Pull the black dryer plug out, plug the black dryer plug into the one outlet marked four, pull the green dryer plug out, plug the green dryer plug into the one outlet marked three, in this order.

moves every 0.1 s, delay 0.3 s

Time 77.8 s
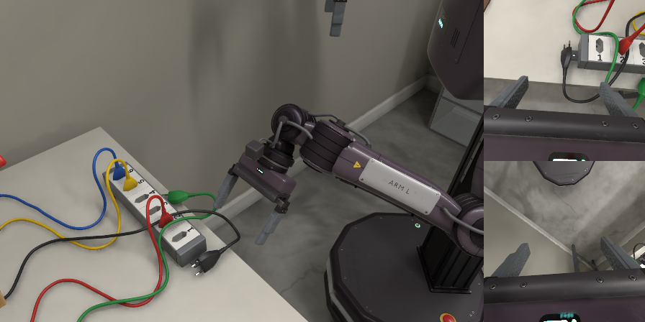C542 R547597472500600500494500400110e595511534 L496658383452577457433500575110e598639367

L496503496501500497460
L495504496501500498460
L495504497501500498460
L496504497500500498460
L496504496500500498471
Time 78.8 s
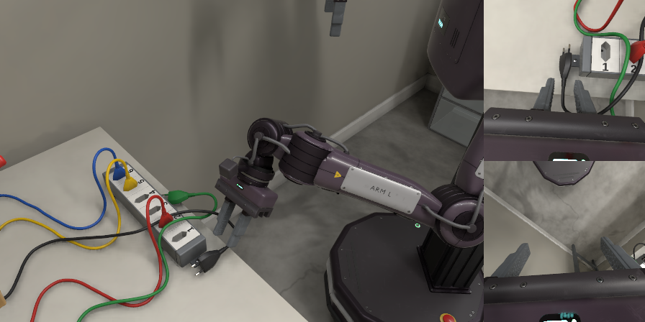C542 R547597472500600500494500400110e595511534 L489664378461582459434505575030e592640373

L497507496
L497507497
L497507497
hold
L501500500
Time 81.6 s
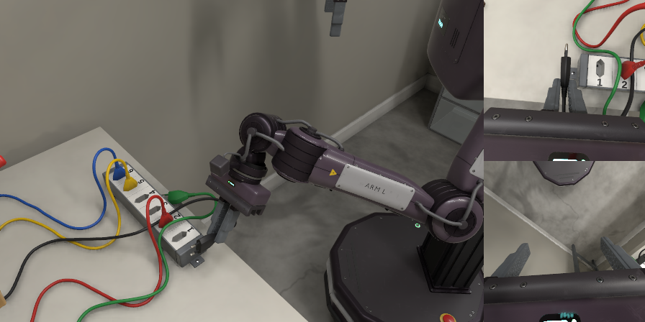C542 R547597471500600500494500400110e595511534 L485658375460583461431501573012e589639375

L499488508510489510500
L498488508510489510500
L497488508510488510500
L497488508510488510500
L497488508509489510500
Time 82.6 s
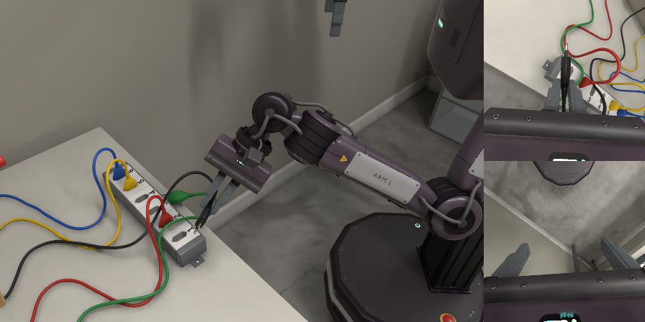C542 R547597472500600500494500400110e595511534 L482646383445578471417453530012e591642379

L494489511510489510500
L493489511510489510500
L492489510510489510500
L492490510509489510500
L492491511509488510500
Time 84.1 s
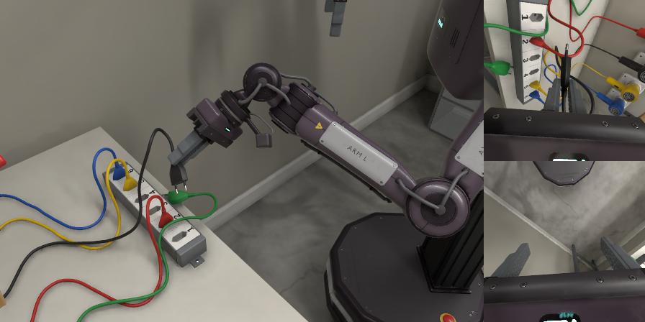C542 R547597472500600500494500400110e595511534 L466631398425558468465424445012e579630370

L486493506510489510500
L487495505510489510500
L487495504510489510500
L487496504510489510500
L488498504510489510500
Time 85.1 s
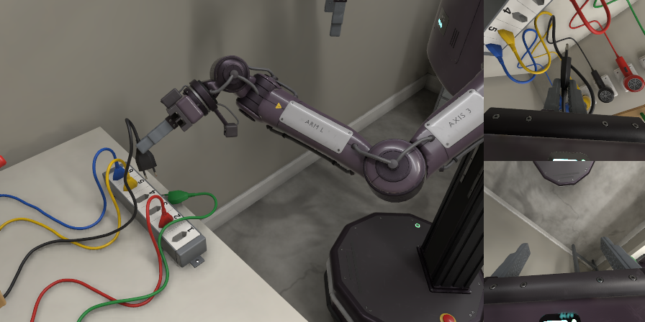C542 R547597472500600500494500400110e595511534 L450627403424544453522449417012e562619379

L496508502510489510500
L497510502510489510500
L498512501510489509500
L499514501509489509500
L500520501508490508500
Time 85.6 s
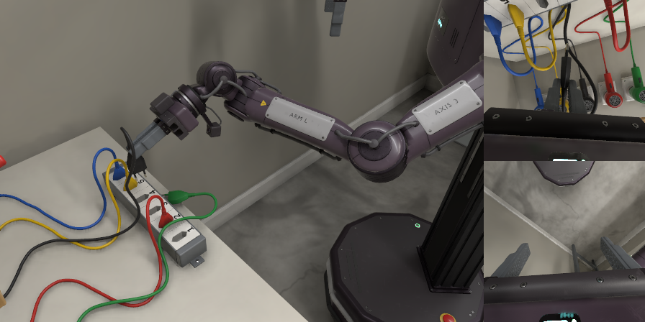C542 R547597472500600500494500400110e595511534 L445631404427541445548473416012e558618389

L501524502507492507500
L502523502
L502518502501499501500
L502510501
L502503500
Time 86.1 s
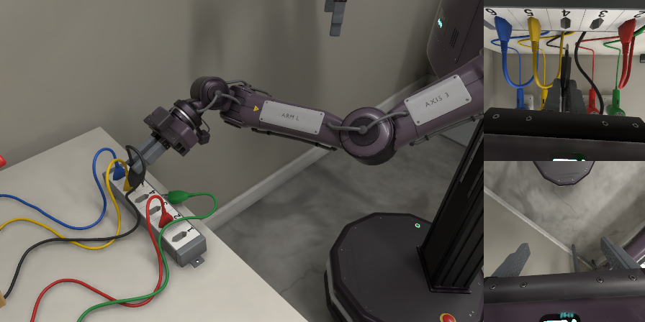C542 R547597472500600500494500400110e595511534 L444642405432539438565494424012e557619401

hold
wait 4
L502498499
hold
hold
hold
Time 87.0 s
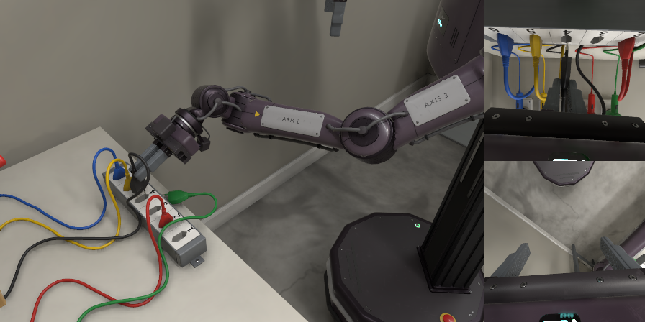C542 R547597472500600500494500400110e595511534 L444647405432539438565494424012e558620404

L502507500501499502500
L503515500502498504500
L503516500
L502513500
L502512500
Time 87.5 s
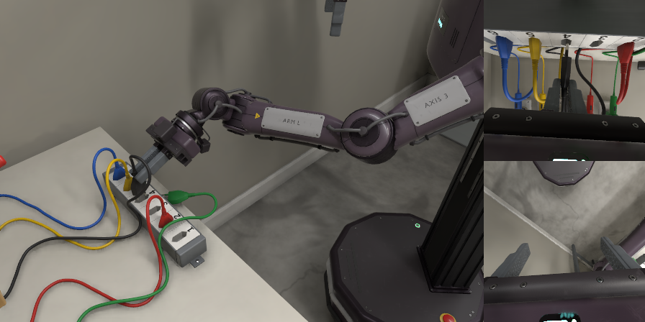C542 R547597472500600500494500400110e595511534 L445649405432539438566496425012e558621404

L502512500
L502513500
L502516500501500499500
L502515499
L502517499
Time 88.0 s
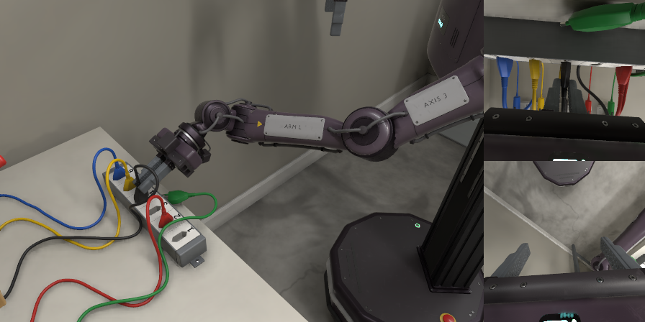C542 R547597472500600500494500400110e595511534 L445655405431537438567498425012e560622407

hold
L502512499
L502507498
L502501498
L502500499
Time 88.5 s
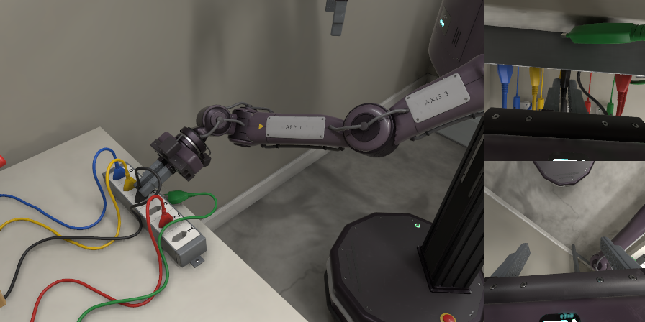C542 R548597472500600500494500400110e594511534 L445658405430536438567500425012e560622409

hold
hold
R502499500
L502499499500500499519
hold
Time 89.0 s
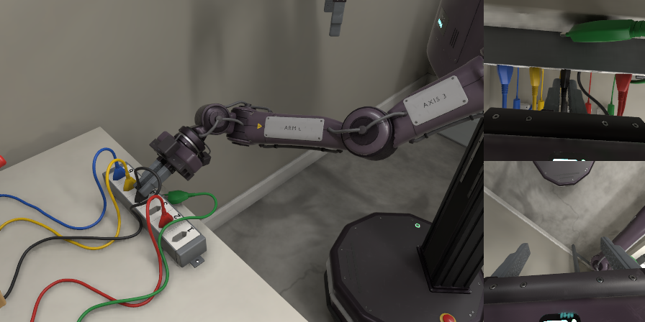C542 R547597472500600500494500400110e595511534 L445658405431538438567499425012e560623408

hold
hold
hold
hold
hold
Le497496496
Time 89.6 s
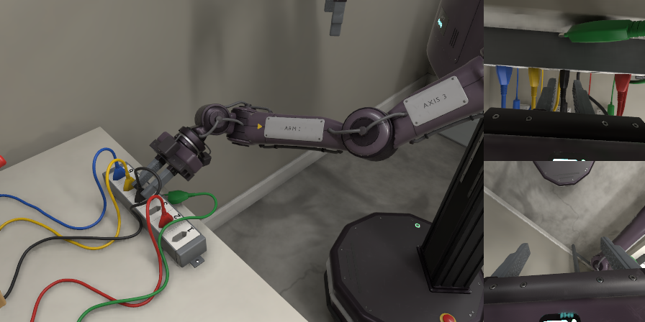C542 R547597472500600500494500400110e595511534 L445658405432539438567498425026e560623408

Le495495488
Le495494485
Le495493485
Le495493486
Le495492487
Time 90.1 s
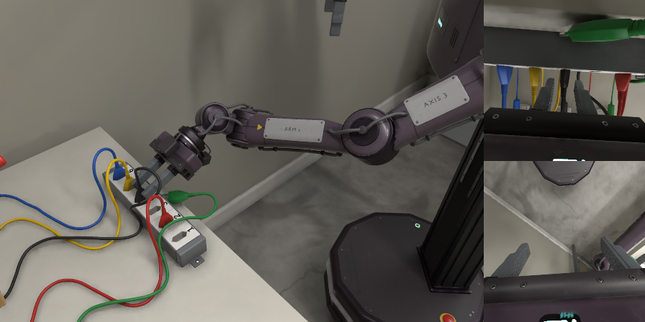C542 R547597472500600500494500400110e595511534 L445658405432539438567498425031e559622405

L507496505e497494488
L514491512500500501500e499497491
L518491516503498503500e499499497
L517492515508495507500
L515493513510493511500
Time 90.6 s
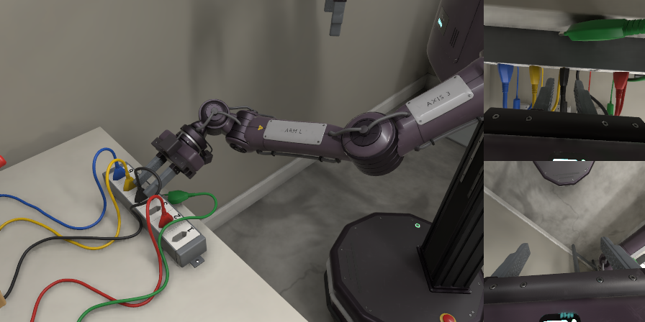C542 R547597472500600500494500400110e595511534 L446657405432539438567498425031e557618395

L515495513511492512500
L514495512512492512500
L514495512512492512500e498498507
L514495512512492512500
L514495512511492512500
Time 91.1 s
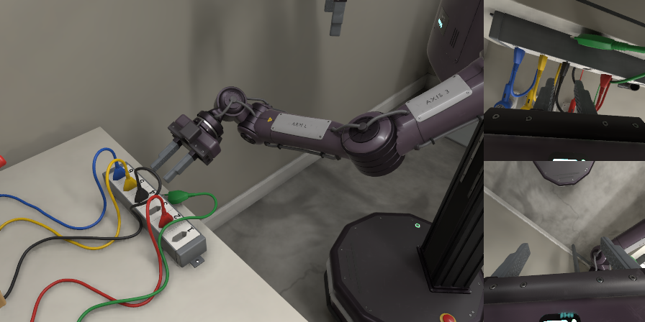C542 R547597472500600500494500400110e595511534 L455654414432538437573522435031e557618395

L514497510511492511500
L512498507512492511500
L510502504512492512500e500501507
L509505502511492512500e501502504
L508506500512492512500e501503503
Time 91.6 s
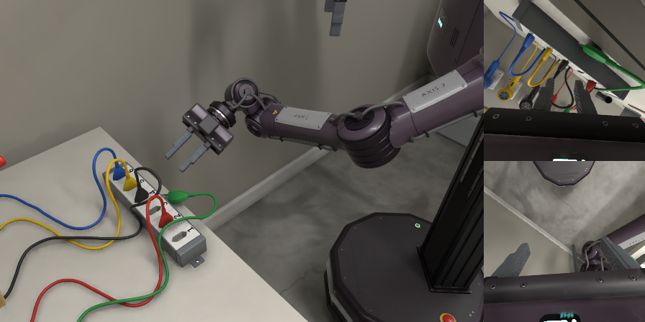C542 R547597472500600500494500400110e595511534 L462652420433538436573551454031e556616399

L507507499512492512500e502503501
L508507499512492511500e502503500
L508507499512492511500e502503501
L507507499511492512500e502503500
L507507499511492512500e502503499
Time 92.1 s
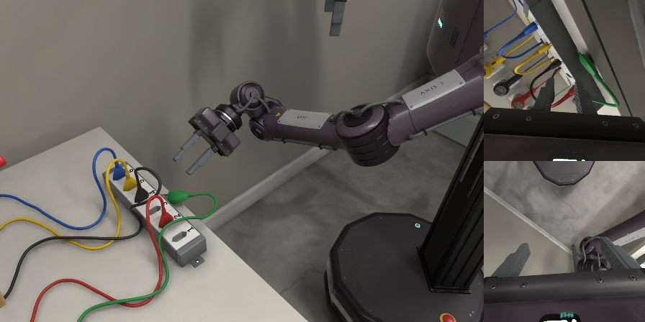C542 R547597472500600500494500400110e595511534 L466656420435538434563575480031e556616400

L508507499512492512500e502504500
L508507499512492512500e503505500
L507507500512493512500e503505501
L507507500512492512500e504505501
L508507499512492512500e504505502
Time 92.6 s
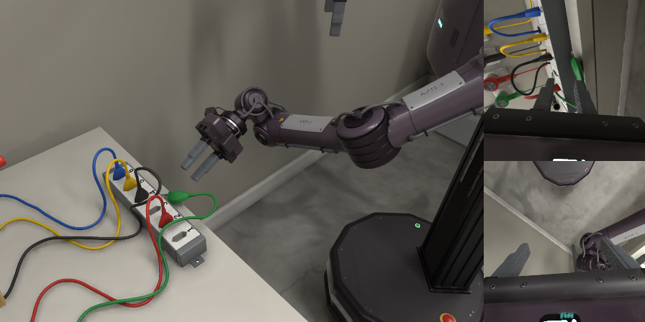C542 R547597472500600500494500400110e595511534 L469660420436539433545589508031e556617399

L507507499511493511500e504506503
L506506500510494509500e503506502
L506504500508495508500e502504501
L504501499504497505500e502502501
Le501502502
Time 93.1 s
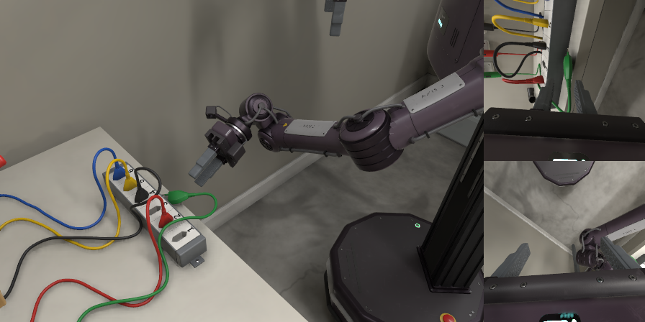C542 R547597472500600500494500400110e595511534 L472665419437540433523591533031e557619399

hold
L502499501500500500500
hold
L498501497501499501500
L493505492502497501500
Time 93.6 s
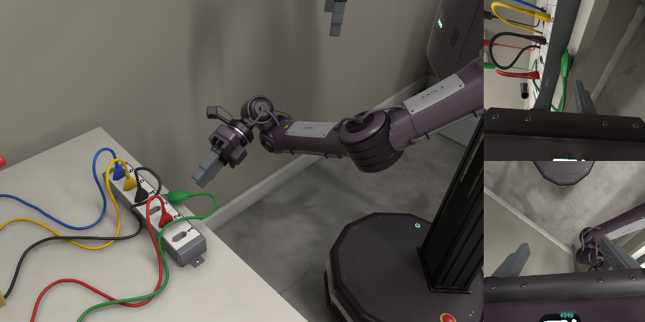C542 R547597472500600500494500400110e595511534 L473666419438540433516591539031e558620399

L490507488502497501500
L490508486
L491507487
L493505489
L496502493
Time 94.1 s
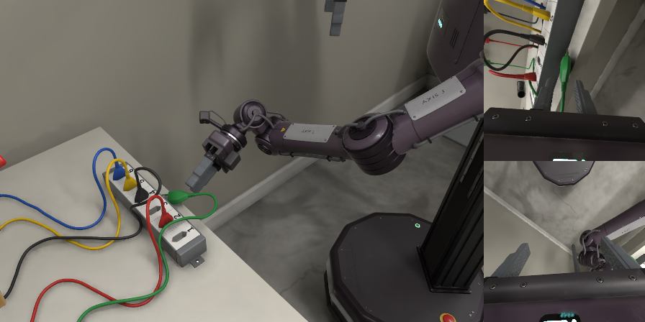C542 R547597472500600500494500400110e595511534 L469669416440541432513590542031e560623401

L499500497
hold
hold
L501499501500500500469
hold
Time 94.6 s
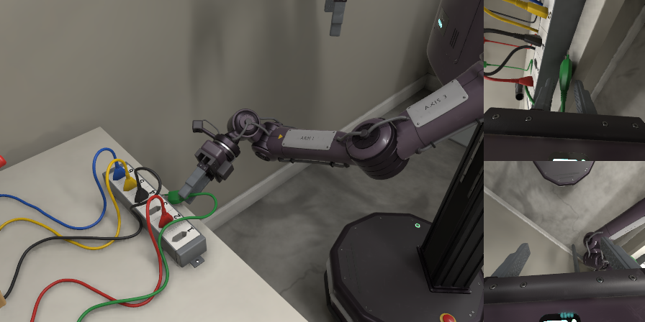C542 R547597472500600500494500400110e595511534 L466671412439541432513590542031e562625400

L502498500
hold
hold
L501499500
hold
hold
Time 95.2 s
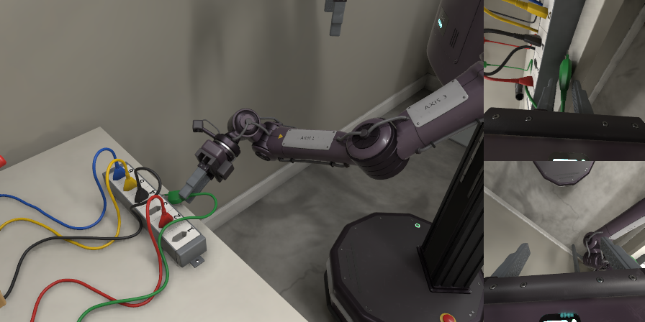C542 R547597472500600500494500400110e595511534 L466671412439541432514590542017e562625400

hold
L502490501
L504476503
L505469503
L505471503
L504479502
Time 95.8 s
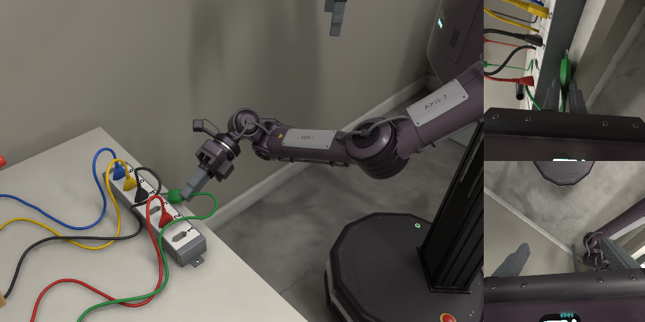C542 R547597472500600500494500400110e595511534 L466670412439541432513590542013e561625400

hold
hold
hold
L501498500
L501495500498503497500
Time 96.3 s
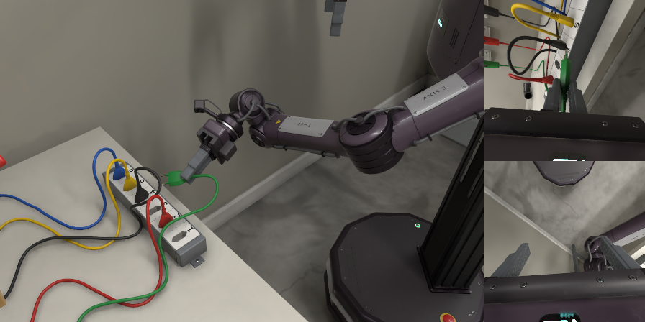C542 R547597472500600500494500400110e595511534 L468658413439541432514590542013e556618396

L501493499495506493500
L500492498493508491500
L500491498492509489500
L500491498492510488500
L499491498492510487500
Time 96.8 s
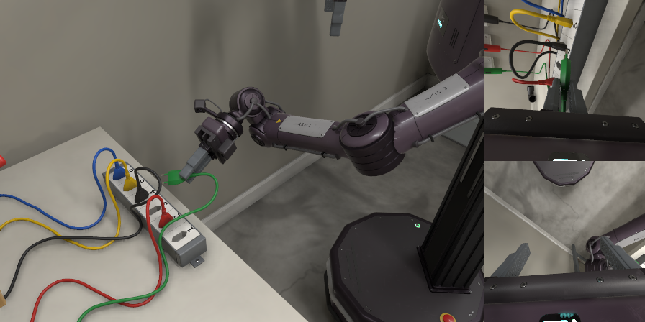C542 R547597472500600500494500400110e595511534 L468657413438542433522590536013e556617394

L499492498491510487500
L499492498491510488500
L499492497491510488500
L499492497492510488500
L499493496492510488500
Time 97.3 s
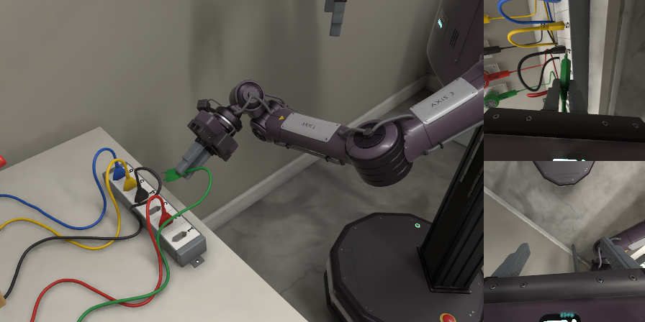C542 R547597472500600500494500400110e595511534 L466653412437546438549586515013e557616387

L499494497491511487500
L498493496491511487500
L498493496492510488500
L498495495492510488500
L497495495491510488500
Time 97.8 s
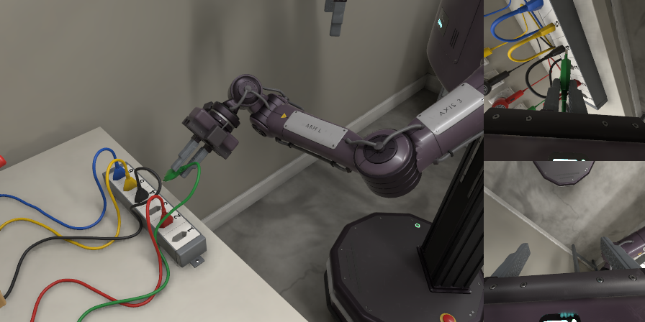C542 R547597472500600500494500400110e595511534 L465650410436551442567574492013e559617381

L497496495491510488500
L497496495491510488500
L496496494491510487500
L496497494492510487500
L496498494492510488500
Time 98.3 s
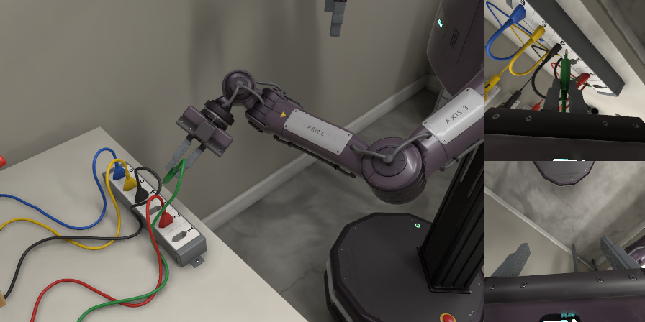C542 R547597472500600500494500400110e595511534 L463647407439557445579550464013e562619379

L495498494491510488500
L495499493491510488500
L495500493491510488500
L494500493492510487500
L493500492492510488500
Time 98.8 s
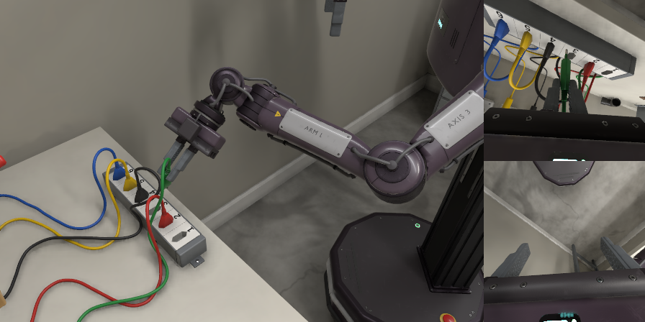C542 R547597472500600500494500400110e595511534 L459646403443562447578522442013e563620379

L491501491495507493500
L489502489498503497500
L490501490499501499500
L493500494
L497499498
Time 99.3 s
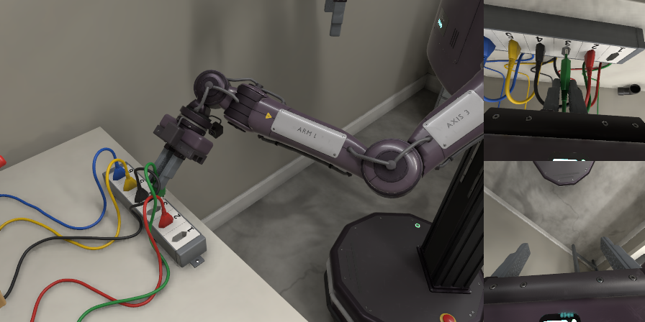C542 R547597472500600500494500400110e595511534 L455647398447566447570499429013e562620382

hold
hold
hold
hold
hold
hold
